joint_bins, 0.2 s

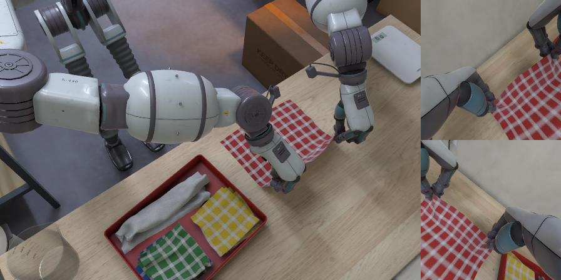R joints 126 13 -110 82 65 -56 72, 855 131 934, -2 1 -100, 98 17 -2, 0, tips 21 55 153, 31 67 156, 4 59 154. L joints 109 57 -86 89 69 -54 28, 860 352 934, -2 0 -100, -99 17 2, 0, tips 21 -49 154, 30 -62 155, 6 -59 154. Torso joints 429. Base. Camera 1067 -233 1790, -41 29 -87, 58 81 0

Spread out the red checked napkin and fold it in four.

133 134 124 154 100 122 157 0 128 128 128 128 128 128 128 128 128 125 143 129 153 106 137 147 1 128 128 128 128 128 128 128 128 128 128 128 128 128
